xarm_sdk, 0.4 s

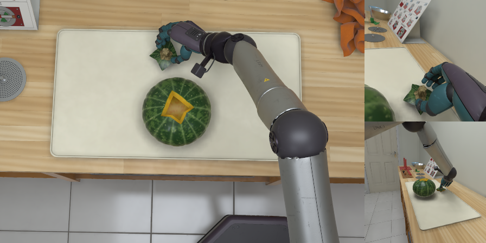R 668 326 54, -15 43 -89, 72 67 20, 37, tips 15 21 124, 21 73 125, 4 73 126, -12 73 121, -28 75 110. Base. Camera 246 274 1425, 17 1 -99, 3 -100 0
arm.set_servo_cartesian([667.6, 326.1, 54.3, 167.1, -23.9, 138.1])
arm.set_gripper_position(331)
arm.move_thumb(15.3, 20.5, 124.4)
arm.move_index(21.0, 73.1, 125.3)
arm.move_middle(4.3, 72.8, 125.5)
arm.move_ring(-12.2, 73.0, 121.4)
arm.move_little(-27.7, 75.4, 109.6)
base.move(0.0, 0.0, 0.0)

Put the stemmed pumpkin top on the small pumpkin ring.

arm.set_servo_cartesian([667.8, 326.6, 49.3, 167.0, -23.9, 138.1])
arm.set_gripper_position(276)
arm.move_thumb(15.3, 26.5, 124.4)
arm.move_index(21.0, 68.1, 125.3)
arm.move_middle(4.3, 67.8, 125.5)
arm.move_ring(-12.1, 68.0, 121.4)
arm.move_little(-27.7, 71.5, 109.6)
